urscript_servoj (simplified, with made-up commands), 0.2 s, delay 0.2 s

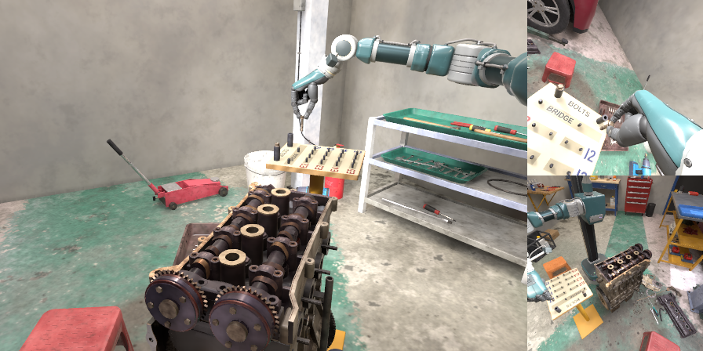R joints 90 77 -84 75 89 -57 -2, 584 -513 860, 2 -1 -100, 100 0 2, 0, tips 16 36 124, 16 57 125, 7 45 62, -10 43 56, -22 42 51. Torso joints 522. Base. Camera 340 568 1102, 30 -88 -37, -95 -32 1
servoj([1.5655, 1.3451, -1.4616, 1.3155, 1.5527, -1.0007, -0.0370])
rq_move(254)
set_thumb([0.016, 0.036, 0.124])
set_index([0.016, 0.057, 0.125])
set_middle([0.007, 0.045, 0.062])
set_ring([-0.010, 0.043, 0.056])
set_little([-0.022, 0.042, 0.051])
set_torso([0.522])
set_base([0.000, 0.000, 0.0000])

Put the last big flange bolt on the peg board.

servoj([1.5254, 1.3993, -1.4640, 1.4011, 1.4910, -0.8391, 0.0128])
set_thumb([0.018, 0.051, 0.119])
set_index([0.019, 0.042, 0.119])
set_ring([-0.010, 0.043, 0.055])
set_little([-0.021, 0.042, 0.051])
set_base([0.000, 0.000, 0.0001])
